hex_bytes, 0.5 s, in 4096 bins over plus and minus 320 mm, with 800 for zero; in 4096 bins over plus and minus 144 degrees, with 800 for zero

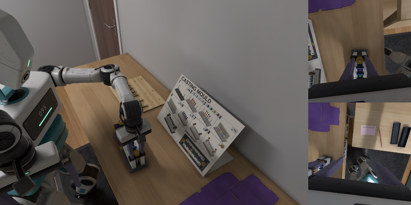R -268 509 206, 0 100 0, -85 0 -52, 128. L -75 711 468, 0 100 0, -84 0 -55, 37. Base. Camera 822, 0 67 75, 100 0 0

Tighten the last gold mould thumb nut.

800800800800800800000801802801801801589B66800800800
